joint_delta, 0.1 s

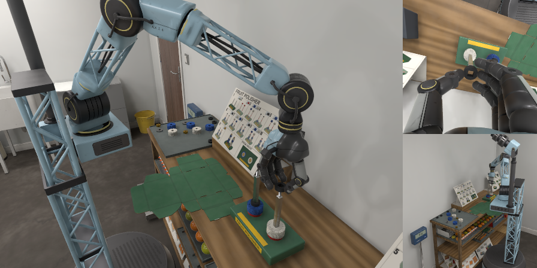R joints 75 44 23 81 -18 59 -139, 431 -677 259, -1 1 -100, -1 100 1, 28, tips 0 -24 175, 30 18 177, 0 27 179, -30 18 177. Torso joints 631. Base. Camera -86 -1053 740, 48 75 -45, 83 -56 -5

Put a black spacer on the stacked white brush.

R501511499500502496502485t500507498i500501500m500488496r500500500 B500500500
